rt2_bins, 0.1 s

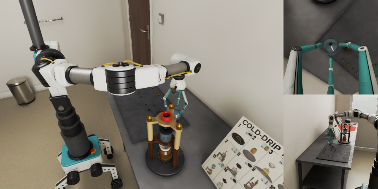R 640 -329 868, 0 0 -100, -27 96 0, 66, tips 0 -39 200, 34 20 199, -34 20 199. Base. Camera 230 -982 1497, 25 78 -57, 94 -34 -5

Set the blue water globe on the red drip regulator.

0 128 128 127 128 128 128 158 128 128 128 128 128 128 128 128 128 128 128 128
